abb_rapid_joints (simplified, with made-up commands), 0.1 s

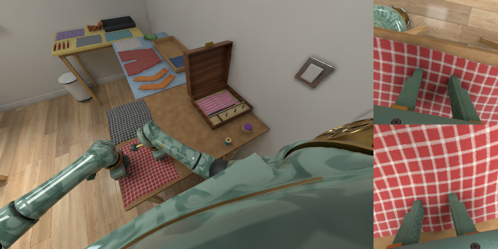R joints 19 -7 -35 88 135 131 -102, 381 -18 13, 0 0 -100, 100 2 0, 36. L joints 45 34 -74 101 79 -101 5, 380 149 13, 0 0 -100, 100 0 0, 37. Torso joints 393. Base. Camera 112 -32 619, 51 -25 -82, -45 -89 0
T_ROB_R: MoveAbsJ [19.3,-7.1,-35.4,87.6,135.3,130.8,-102.1], v10, fine, tool0;
T_ROB_R: g_MoveTo 36.4;
T_ROB_L: MoveAbsJ [44.8,34.1,-73.5,101.3,79.4,-101.4,4.9], v10, fine, tool0;
T_ROB_L: g_MoveTo 37.4;
Set_torso [393.2];
Set_base [0.0,0.0,0.0];

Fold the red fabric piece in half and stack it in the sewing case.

T_ROB_R: MoveAbsJ [19.2,-7.4,-35.1,87.0,135.5,129.9,-101.9], v30, fine, tool0;
T_ROB_R: g_MoveTo 36.5;
T_ROB_L: MoveAbsJ [44.6,34.0,-73.5,101.0,79.2,-101.1,5.0], v20, fine, tool0;
